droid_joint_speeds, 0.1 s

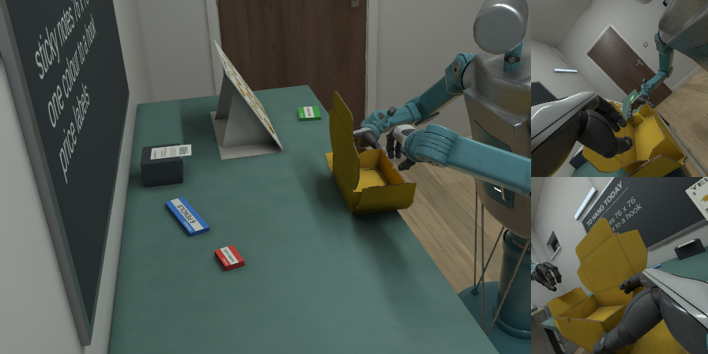R joints 24 50 -24 125 97 -20 22, 483 -93 871, -3 97 -25, 96 10 28, 96, tips 15 -8 123, 21 105 124, 5 107 125. L joints 110 68 -82 110 -35 53 123, 488 158 977, 5 -49 -87, -7 87 -50, 19, tips 15 -31 124, 21 -64 125, 4 -66 125. Torso joints 139. Base. Camera 940 1329 1582, -11 -88 -46, -99 15 -6

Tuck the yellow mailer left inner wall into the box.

[0.00, 0.00, 0.00, 0.00, 0.01, 0.00, -0.01, 0.12, 0.007, -0.011, -0.005, 0.000, 0.000, 0.000, 0.000, 0.000, 0.000, -0.84, 0.61, 0.17, -0.01, 1.07, 0.01, -1.42, 0.75, 0.000, 0.000, 0.000, 0.000, 0.000, 0.000, 0.000, 0.000, 0.000, 0.000, 0.000, 0.000, 0.00]
